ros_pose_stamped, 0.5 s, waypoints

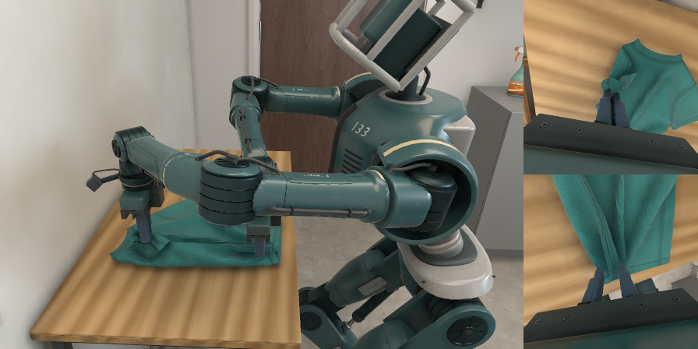R 312 68 810, -1 -25 -97, 0 -97 25, 26. L 556 94 844, 0 0 -100, 0 -100 0, 4. Base. Camera 284 824 1373, 3 -89 -46, -100 -4 1
right_pose: {position: {x: 0.3117, y: 0.0684, z: 0.8101}, orientation: {x: 0.992, y: 0.001, z: -0.007, w: 0.128}}
right_gripper: {position: 0.0256}
left_pose: {position: {x: 0.5555, y: 0.0938, z: 0.8445}, orientation: {x: -1.000, y: 0.001, z: 0.002, w: 0.001}}
left_gripper: {position: 0.0041}
base: {forward: 0.0000, left: 0.0000, turn_left: 0.000}

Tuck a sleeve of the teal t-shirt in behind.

right_pose: {position: {x: 0.3157, y: 0.0648, z: 0.7952}, orientation: {x: 0.982, y: -0.003, z: -0.009, w: 0.189}}
right_gripper: {position: 0.0206}
left_pose: {position: {x: 0.5556, y: 0.0939, z: 0.8444}, orientation: {x: -1.000, y: 0.001, z: 0.002, w: 0.001}}
left_gripper: {position: 0.0057}
